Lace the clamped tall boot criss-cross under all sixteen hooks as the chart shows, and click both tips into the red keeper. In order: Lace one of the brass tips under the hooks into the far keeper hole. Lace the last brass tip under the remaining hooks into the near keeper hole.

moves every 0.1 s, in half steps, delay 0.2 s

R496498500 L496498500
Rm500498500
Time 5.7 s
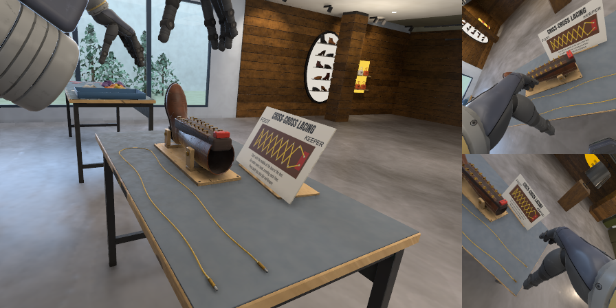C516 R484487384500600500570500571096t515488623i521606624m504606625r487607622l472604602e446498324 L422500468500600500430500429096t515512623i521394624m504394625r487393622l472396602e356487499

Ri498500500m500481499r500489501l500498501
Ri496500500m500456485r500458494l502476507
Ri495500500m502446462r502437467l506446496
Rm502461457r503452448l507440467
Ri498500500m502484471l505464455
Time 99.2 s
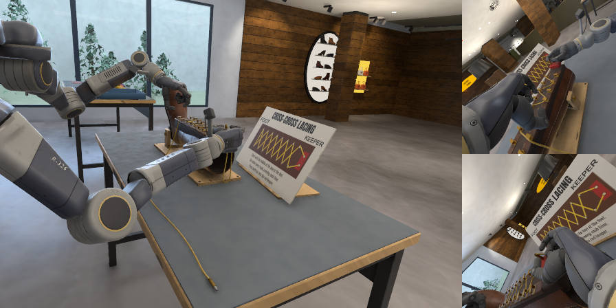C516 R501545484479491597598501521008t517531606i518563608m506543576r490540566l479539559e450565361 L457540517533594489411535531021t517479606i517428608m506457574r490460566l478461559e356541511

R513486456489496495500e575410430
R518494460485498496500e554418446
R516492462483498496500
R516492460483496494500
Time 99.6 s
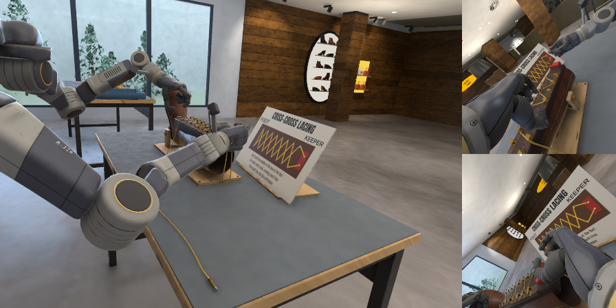C516 R505541474478494597597499522009t517530606i518564608m506543575r490540566l479539559e465551345 L457540516533594489411535531021t517479606i517428608m506457574r490460566l478461559e356541511

R520496442477494490500
R522504421468494487500
R520512409464494486500
R514522410464494488500 L501498492500498502500
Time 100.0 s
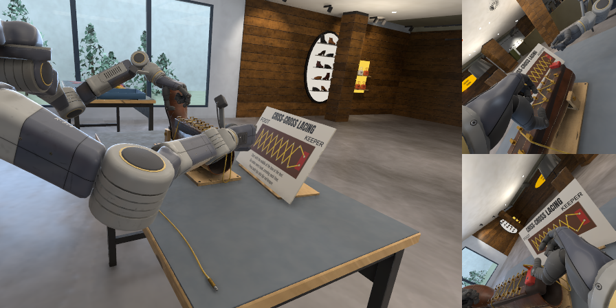C516 R509541464476509597597498525009t517530606i518564608m506543575r490540566l479539559e472535335 L457540517533594489411535531021t517479606i517428608m506457574r490460566l478461559e356541511

R512526410464494488500 L514498464500492504500
R510526410464494486500 L527496437501486508500
R510526408464494486500 L534496422501482510500
R510526408464494486500 L536496420503480510500e526466515
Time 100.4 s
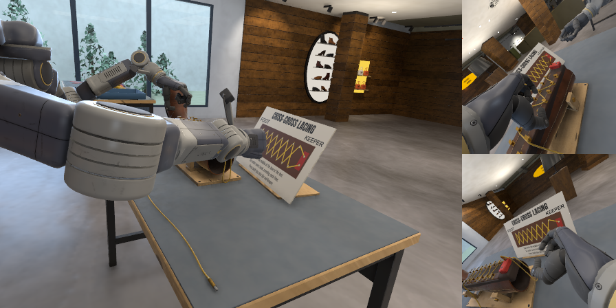C516 R514547444474537589596495529009t517530606i518564608m506543575r490540566l479539559e472519319 L458540514532594490410533528021t517479606i517428608m506457574r490460566l478461559e357541511

R502528407464492488500 L534496420503480510500
R492528408466492488500 L534494420501482510500
R482528405466494488500 L534496422501482510500
R474528404466494488500e467444457 L534498422501480510500
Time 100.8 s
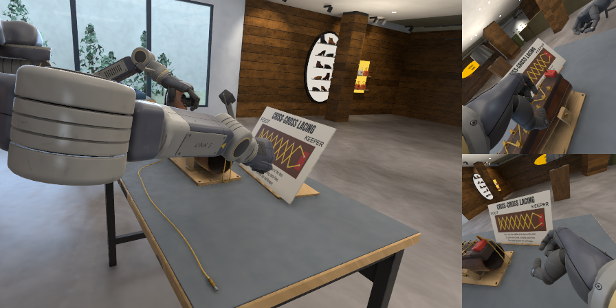C516 R516554424476562575594494535009t517530606i518564608m506543575r490540566l479539559e468511308 L466539497525597495405525515021t517479606i517428608m506457574r490460566l478461559e362535514

R470528405466494488500 L532500420501480510500
R466528405466494488500 L530502420501482510500e582456497
R466530405466494488500e457472460 L526508423497484506500e575468490
R466530407466494488500e455496455 L524514423492488505500e569486484
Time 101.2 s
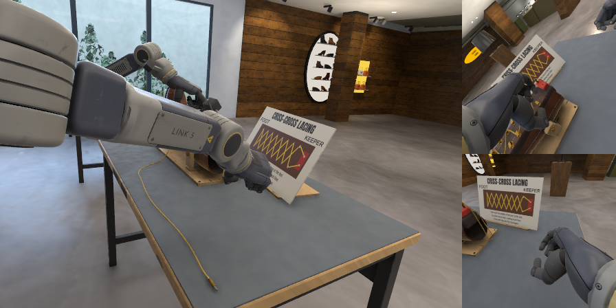C516 R512561402480580556591494540009t517530606i518564608m506543575r490540566l479539559e460500297 L474539480518598499402518502021t517479606i517428608m506457574r490460566l478461559e376526516

R466530407466494488500e455496459 L520518423488490503500e561502483
R466530407466494488500e454496463 L516524424484492502500e554512478
R466530409464494488500e456490469 L512528424484492502500e548520479
R467536415466494488500e461500472 L510528426484492500500e548520475
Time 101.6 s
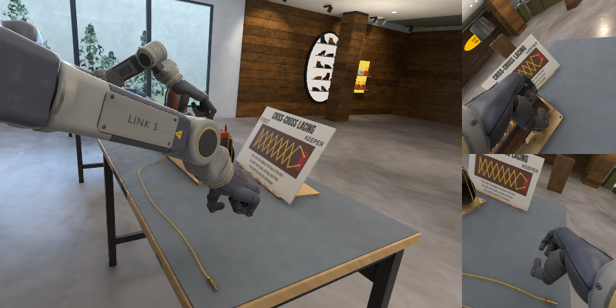C516 R505569380487593534589496545009t517530606i518564608m506543575r490540566l479539559e450495288 L480542463513599496401513491021t517479606i517428608m506457574r490460566l478461559e391522513

R472550429473496491500e469528473 L510528426484492500500e545522473
R478562446481498494500 L510528428484492502500e543522471
R489564471 L510524441488494501500
R495554492 L508518459492496501500
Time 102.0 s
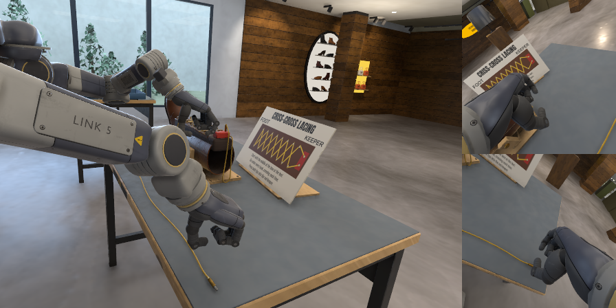C516 R499578361495599510587499549009t517530606i518564608m506543575r490540566l479539559e440497280 L483548446513598485402511484021t517479606i517428608m506457574r490460566l478461559e402526508

R498530502 L502508480
L498500496498500498500
L496498502
R496498500
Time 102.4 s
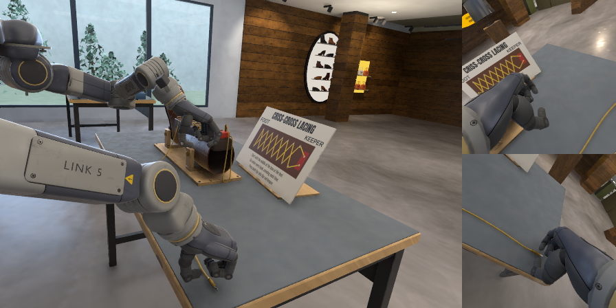C516 R498589357496600507587500550009t517530606i518564608m506543575r490540566l479539559e440506279 L485552436513597479402509480021t517479606i517428608m506457574r490460566l478461559e408529504

hold
hold
R500500502
L498498502
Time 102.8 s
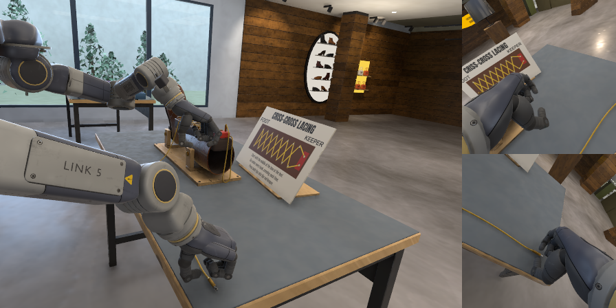C516 R498589357496600506587500550009t517530606i518564608m506543575r490540566l479539559e440506279 L485552437514597478402509480021t517479606i517428608m506457574r490460566l478461559e407529504

R498500502
hold
hold
hold
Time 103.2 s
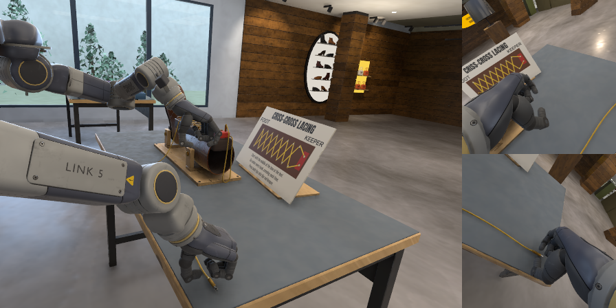C516 R498589357496600506587500549009t517530606i518564608m506543575r490540566l479539559e440506279 L485552437514597478402509480021t517479606i517428608m506457574r490460566l478461559e407529504

R503504506
R507510511498498500500
R509514511
R509516509
R505516506
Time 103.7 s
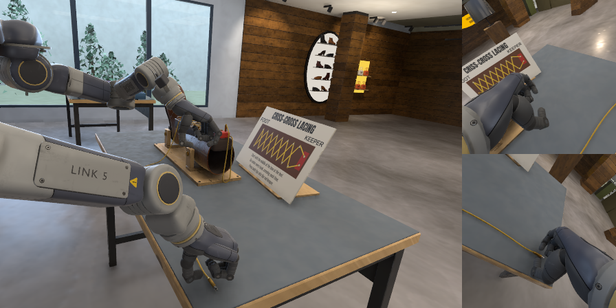C516 R499591358496600506587500550009t517530606i518564608m506543575r490540566l479539559e442507280 L485552437514597478402509480021t517479606i517428608m506457574r490460566l478461559e407529504

R500514502
R498512500
R496512500
hold
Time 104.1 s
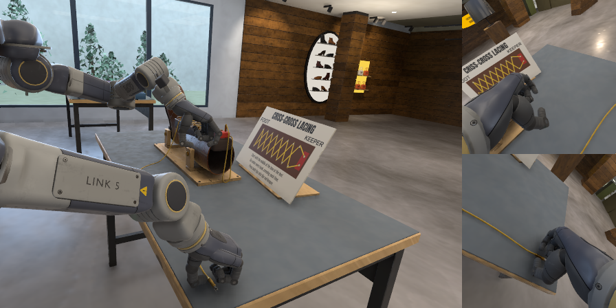C516 R500594359496600506586501550009t517530606i518564608m506543575r490540566l479539559e443511281 L485552437514597478402509480021t517479606i517428608m506457574r490460566l478461559e407529504

hold
Rt500504501i500497501
Ri500496501 L498500500
Rt500504500
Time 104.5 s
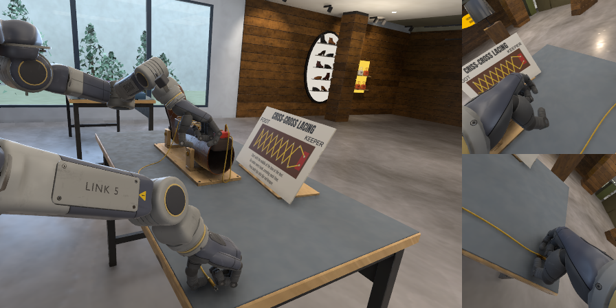C516 R500595360496600506586500550009t517530606i518564607m506543575r490540566l479539559e443512281 L485552437514597478402509480021t517479606i517428608m506457574r490460566l478461559e407529504

R498504498500500500500i500495500
Rt500502500
Rt500502500i500495500
R496504498t500502500i500496500
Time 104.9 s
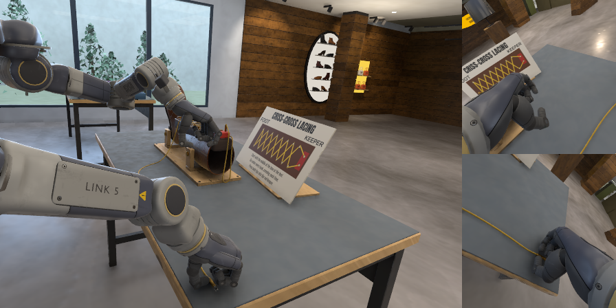C516 R500595360497600506586500550002t517534606i518560607m506543575r490540566l479539559e443512281 L485552437514597478402509480021t517479606i517428608m506457574r490460566l478461559e407530504

Rt500502500i500496500
Rt500502501i500496501
Rt500503501i500498501
R496502498t501502498i501498498m500500499r500500499l500500499
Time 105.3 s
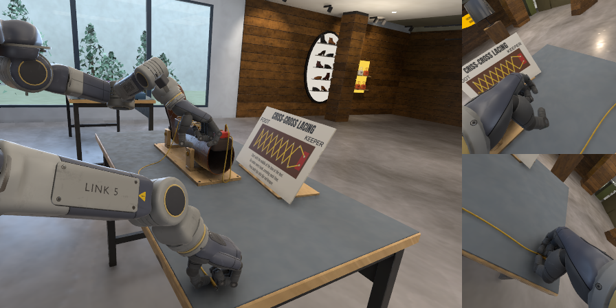C516 R500595360497600506586500550000t517537606i519555607m506543575r490540566l479539559e443512281 L485552437514597478402509480021t517479606i517428608m506457574r490460566l478461559e407530504

R496492498m500501498
R498472498t501503498i501495498m500500498r500500498l500501498e502468502
R502434498t500504499m500500498e500436504
R502406500500500498500m500500498r500500498e492420503
